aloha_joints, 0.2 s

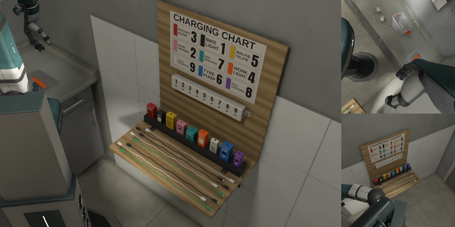R joints 4 -12 124 66 -58, 343 -42 1270, -33 -49 -81, 49 64 -59, 60, tips 15 9 124, 21 84 125, 4 84 125. Torso joints 784. Base. Camera -916 -405 1989, 73 -9 -67, -12 -99 0
[0.074, -0.205, 2.170, 1.146, -1.013, 0.63, 0.015, 0.009, 0.124, 0.021, 0.084, 0.125, 0.004, 0.084, 0.125, 0.784, 0.000, 0.000, 0.000]

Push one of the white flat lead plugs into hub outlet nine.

[0.075, -0.212, 2.175, 1.147, -1.013, 0.62, 0.015, 0.009, 0.124, 0.021, 0.085, 0.125, 0.004, 0.085, 0.125, 0.784, 0.049, 0.000, -0.001]
